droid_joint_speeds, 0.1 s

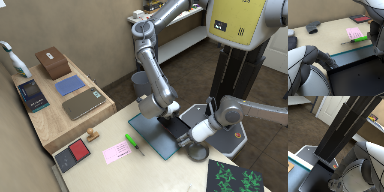R joints 76 15 -83 68 117 -95 -114, 530 17 100, -8 -5 -100, -100 0 8, 0, tips 18 45 133, 18 59 134, 7 49 68, -11 47 60. L joints 11 40 -45 120 16 -57 71, 521 128 59, -4 -46 -89, -100 -1 4, 82, tips 11 -2 134, 26 -100 136, 7 -101 135, -11 -47 60. Torso joints 768. Base. Camera 919 392 777, -40 -59 -70, -77 63 -8

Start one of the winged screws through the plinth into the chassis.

[0.06, -0.60, 0.05, -0.96, 0.01, -0.25, -0.28, 1.00, 0.000, 0.000, 0.000, 0.000, 0.000, 0.000, 0.000, 0.000, 0.000, 0.000, 0.000, 0.000, 0.01, 0.00, 0.00, 0.01, 0.00, -0.02, 0.01, 0.35, 0.000, 0.000, 0.000, 0.000, 0.000, 0.000, 0.000, 0.000, 0.000, 0.000, 0.000, 0.000, -0.004, 0.000, 0.000, 0.00]
